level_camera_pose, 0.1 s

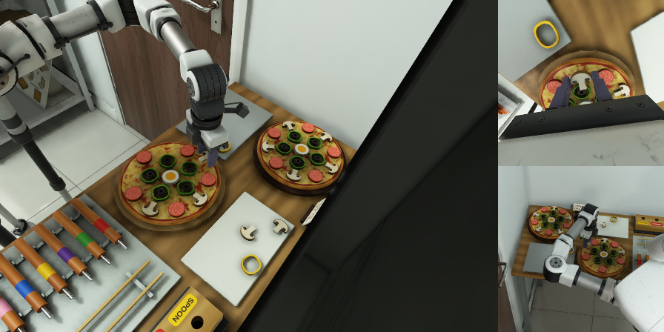R -40 604 493, 0 100 0, 58 0 -82, 40. Base. Camera 674, 9 79 61, 99 -11 0
R490651373500600500558500418040 B500500500

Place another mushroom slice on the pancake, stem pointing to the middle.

R489652375499600500558501418039
